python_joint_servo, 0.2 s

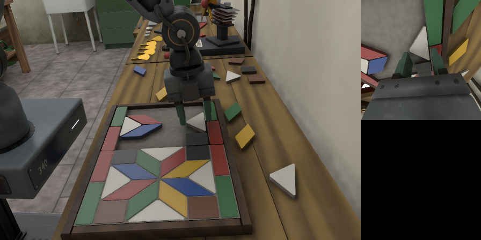R joints -8 25 113 0 36 92, 491 61 36, 11 1 -99, 99 11 11, 44. Torso joints 329. Camera 541 -528 365, -12 86 -50, 99 10 -6
arm.servo_j([-0.141, 0.432, 1.979, -0.001, 0.621, 1.606])
arm.gripper.move(0.044)
torso.move(0.329)

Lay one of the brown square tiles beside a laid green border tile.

arm.servo_j([-0.165, 0.408, 1.946, 0.068, 0.665, 1.607])
arm.gripper.move(0.060)
